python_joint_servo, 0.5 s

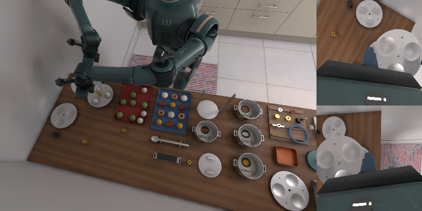R joints 122 31 -117 107 -92 89 118, 487 -190 204, 32 -38 -87, -74 -68 2, 0. L joints 105 6 -102 62 -79 59 10, 617 -62 208, 36 -34 -87, -72 -70 -2, 0. Torso joints 343. Base. Camera 568 455 833, -24 -29 -93, -67 74 -6
right.servo_j([2.132, 0.536, -2.037, 1.874, -1.609, 1.547, 2.057])
right.gripper.move(0.000)
left.servo_j([1.824, 0.105, -1.774, 1.086, -1.379, 1.025, 0.179])
left.gripper.move(0.000)
torso.move(0.343)
base.move(0.000, 0.000, 0.000)

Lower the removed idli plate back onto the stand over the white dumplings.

right.servo_j([2.118, 0.536, -2.037, 1.881, -1.635, 1.518, 2.073])
right.gripper.move(0.002)
left.servo_j([1.807, 0.101, -1.771, 1.103, -1.372, 1.007, 0.183])
